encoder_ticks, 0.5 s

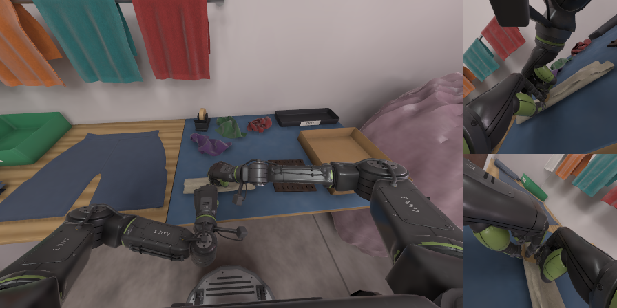R joints 68 33 -98 104 34 -21 38, 454 53 809, 18 34 -93, 43 82 38, 0, tips 21 45 81, 18 44 123, 6 44 74, -10 40 66, -22 39 60. L joints 49 27 -104 124 -34 -104 97, 408 51 817, 64 2 -77, -77 -2 -64, 0, tips 13 -41 124, 16 -54 125, 6 -43 67, -10 -42 58, -21 -40 53. Torso joints 374. Base. Head -3 46. Camera 102 -4 1344, 69 -4 -72, -5 -100 0
2826,2419,938,3231,2433,1808,2484,0,21,45,81,18,44,123,6,44,74,-10,40,66,-22,39,60,2605,2356,862,3454,1660,870,3155,0,13,-41,124,16,-54,125,6,-43,67,-10,-42,58,-21,-40,53,374,0,0,2048,2015,2573

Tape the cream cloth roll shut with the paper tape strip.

2822,2419,936,3227,2431,1809,2483,0,21,45,81,18,42,122,6,44,74,-10,40,66,-22,39,60,2605,2356,862,3454,1661,870,3155,14,16,-25,124,15,-65,126,6,-44,73,-10,-41,65,-21,-39,59,374,0,0,2048,2015,2573
